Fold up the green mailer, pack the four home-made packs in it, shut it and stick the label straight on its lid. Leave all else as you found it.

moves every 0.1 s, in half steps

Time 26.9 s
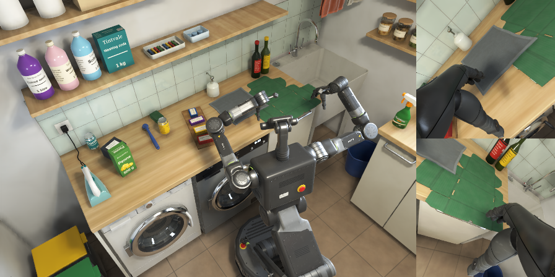C546 R647806613500600500463500593096t515488623i521606624m504606625r487607622l472604602e695810548 L548813604500600500537500407096t515512623i521394624m504394625r487393622l472396602e488784545

R499496497 L499498497
R500490496 L500490496e505488498
R501474494502500501500e502480494 L501474494502500501500e506460487
R499456493e506454485 L501454494e508434477
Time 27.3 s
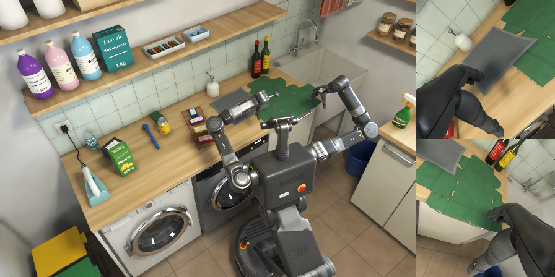C546 R647804613500600500463500593096t515488623i521606624m504606625r487607622l472604602e695808548 L548812604500600500537500407096t515512623i521394624m504394625r487393622l472396602e488781544

R499442493e509426475 L499440493e510424476
R498440495e511412470 L498442495e512428477
R498448499e509414469 L498450499e511438481
R497460501e507430475 L497462501e510450487
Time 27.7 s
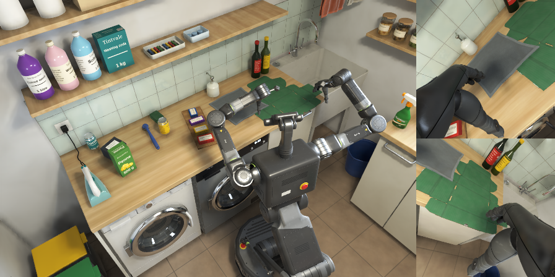C546 R647792612500600500463500593096t515488623i521606624m504606625r487607622l472604602e697790542 L548799603499600501537501407096t515512623i521394624m504394625r487393622l472396602e490767539

R499464502e506440481 L497466501e509454489
R497464503500500500500e505442483 L497466501e507452488
R497474503e505454489 L498476499e507458490
R496490500 L498492499498500499500e504478495
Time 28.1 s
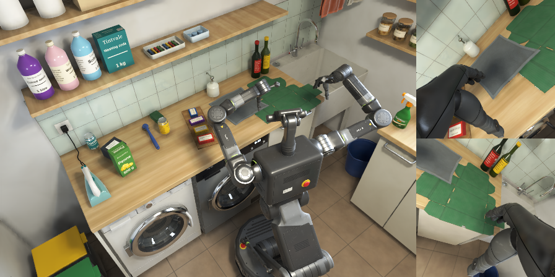C546 R647787613500600500463500593096t515488623i521606624m504606625r487607622l472604602e698778538 L548794604499600500537501407096t515512623i521394624m504394625r487393622l472396602e491758537

hold
hold
L498496499
hold
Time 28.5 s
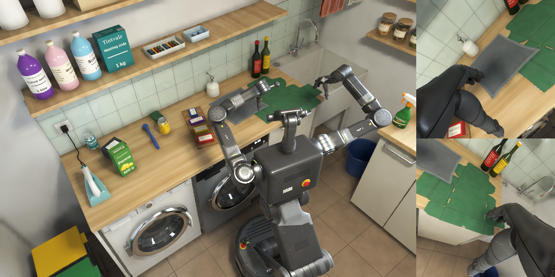C546 R647787613500600500463500593096t515488623i521606624m504606625r487607622l472604602e698778538 L548795604500600499537500407096t515512623i521394624m504394625r487393622l472396602e491757537

hold
L499496497501500498500
L502500496501500494500
L506504496497498486500
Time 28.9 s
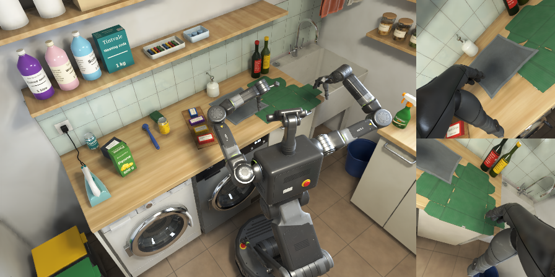C546 R647787613500600500463500593096t515488623i521606624m504606625r487607622l472604602e698778538 L549795604502600500537499407096t515512623i521394624m504394625r487393622l472396602e491757537

L509508495496498479500e490504498
L512508492493498471500e486508498
L517510490492496464500e478512495
L523508488489494454500e473522497
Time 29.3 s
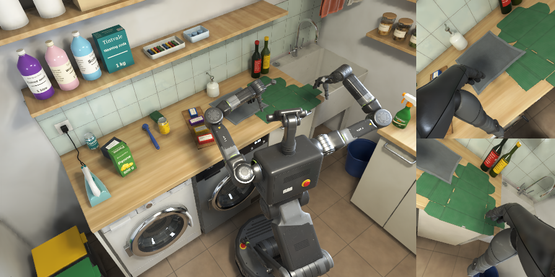C546 R647787613500600500463500593096t515488623i521606624m504606625r487607622l472604602e698778538 L553797603524597495537486408096t515512623i521394624m504394625r487393622l472396602e487759536

L528504486486490446500e466522492
L533496484484488441500e468524493
L537490481480486435500e466528492
L540478478476484429500e464528489
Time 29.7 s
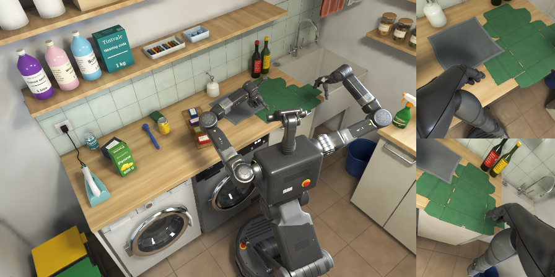C546 R647787613500600500463500593096t515488623i521606624m504606625r487607622l472604602e698778538 L562796599562577487533459415096t515512623i521394624m504394625r487393622l472396602e480764535

L540464478472482423500e464526487
L539454475469480421500e466530488
L536442477463480419500e466534488
L534428478458478416500e474530491
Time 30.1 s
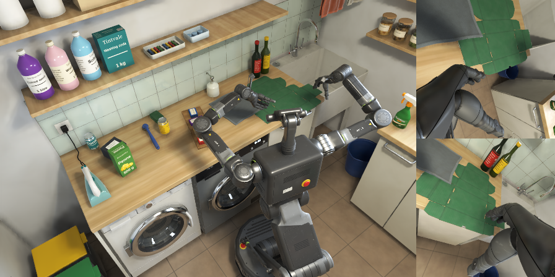C546 R647787613500600500463500593096t515488623i521606624m504606625r487607622l472604602e698778538 L571784595595530486513428432096t515512623i521394624m504394625r487393622l472396602e473770532

L525418483450478415500e474530489
L516412487443478414500e476536490
L501406498440478413500e480534491
L486408507433478412500e479532489
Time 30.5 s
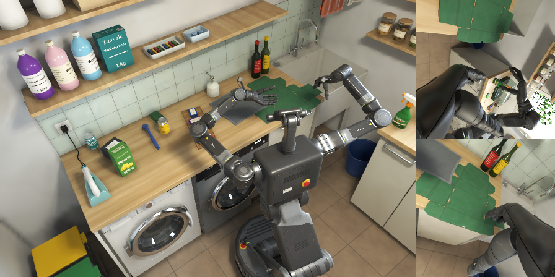C546 R647787613500600500463500593096t515488623i521606624m504606625r487607622l472604602e698778538 L574764594595468503471411465096t515512623i521394624m504394625r487393622l472396602e468776530

L469414517428478414500e481532489
L453422528422480414500e482534490
L438436538417480414500e481536488
L424452550414480412500e483536488
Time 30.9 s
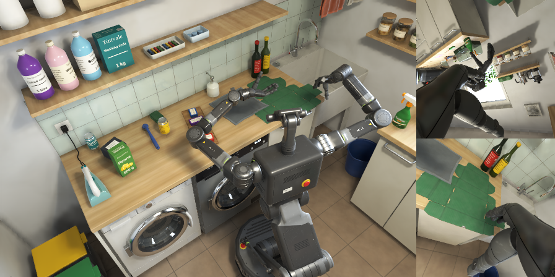C546 R647787613500600500463500593096t515488623i521606624m504606625r487607622l472604602e698778538 L563748603560434544425434502096t515512623i521394624m504394625r487393622l472396602e464783527

L413472556411480413500e482536486
L402492560407480412500e481534483
L393512560407480412500
L388530558407478414500
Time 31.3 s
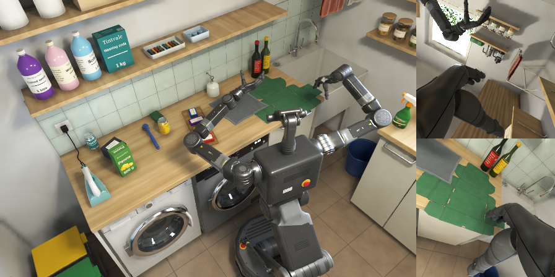C546 R647787613500600500463500593096t515488623i521606624m504606625r487607622l472604602e698778538 L541749617514456589401496513096t515512623i521394624m504394625r487393622l472396602e460789523

L382546551408474416500e483532479
L382554536412470421500e485532480
L389562519419468430500e486530481
L395562505426468440500e489526484
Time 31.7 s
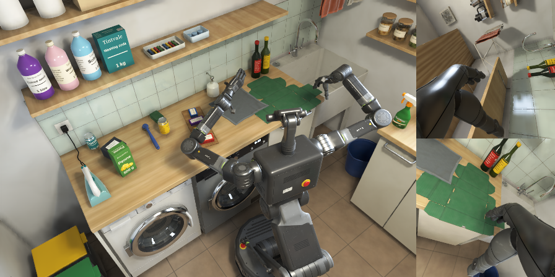C546 R647787613500600500463500593096t515488623i521606624m504606625r487607622l472604602e698778538 L517763625486515598413546480096t515512623i521394624m504394625r487393622l472396602e456795519

L405562494430470450500e489520484
L417566481433474458500e489516484
L428564471436478466500e492510488
L439568465436482472500e495508491
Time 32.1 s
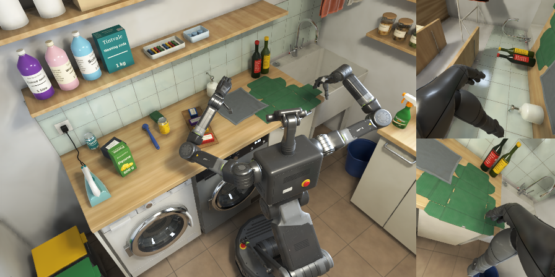C546 R647787613500600500463500593096t515488623i521606624m504606625r487607622l472604602e698778538 L501778620481562576434550444096t515512623i521394624m504394625r487393622l472396602e454798516

L453568458438490482500e499504497
L466568453438498486500
L478564449440506492500e501496503
L488556447444512493500e505494509
